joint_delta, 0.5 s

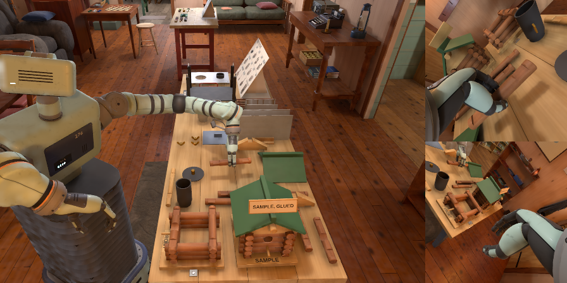R joints 109 87 -65 102 137 -83 24, 529 -231 331, 0 0 -100, 71 71 0, 32, tips 13 17 104, 17 62 105, 3 62 105. L joints 43 70 -15 84 124 -89 -19, 559 380 86, 0 1 -100, -55 83 1, 19, tips 13 -24 104, 18 -55 105, 3 -56 105. Torso joints 151. Base. Camera 941 -458 836, -40 71 -58, 88 48 0

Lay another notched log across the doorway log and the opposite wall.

Rt500500500i500500500m500500500 L675470390629461483745485t501486496i500509497m501506498 B500500500
